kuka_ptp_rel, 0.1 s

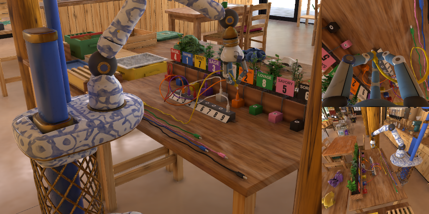R joints 22 29 -14 92 8 53 -161, 501 -275 1039, 10 -7 -99, -53 84 -11, 6, tips 0 -13 145, 9 6 145, -8 6 145. Torso joints 578. Base. Camera -519 -1250 1505, 52 77 -38, 82 -57 -4

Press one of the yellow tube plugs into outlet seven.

PTP_REL {A1 -1.25, A2 1.14, A3 0.94, A4 -2.56, A5 0.76, A6 3.30, A7 -0.16}
GRIP(37.7)
